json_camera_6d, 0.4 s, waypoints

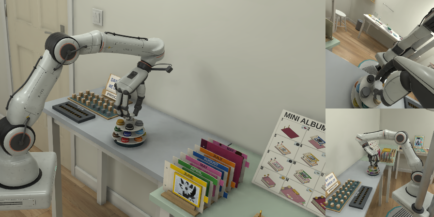R -136 22 1576, -7 92 39, -72 22 -65, 27, tips 21 42 176, 34 90 178, 9 91 178, -14 61 79, -31 59 72. Base. Camera 1595, 8 -91 -40
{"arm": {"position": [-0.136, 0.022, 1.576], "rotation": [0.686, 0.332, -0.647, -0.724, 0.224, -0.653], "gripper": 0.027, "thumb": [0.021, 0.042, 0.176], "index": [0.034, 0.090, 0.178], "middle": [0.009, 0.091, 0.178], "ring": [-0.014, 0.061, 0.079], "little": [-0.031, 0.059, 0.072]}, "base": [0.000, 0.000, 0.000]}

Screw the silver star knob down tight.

{"arm": {"position": [-0.136, 0.021, 1.576], "rotation": [0.101, 0.412, -0.906, -0.992, -0.033, -0.125], "gripper": 0.012, "thumb": [0.021, 0.055, 0.172], "index": [0.032, 0.081, 0.176], "middle": [0.009, 0.084, 0.175], "ring": [-0.014, 0.062, 0.079], "little": [-0.030, 0.059, 0.072]}, "base": [0.000, 0.000, 0.000]}
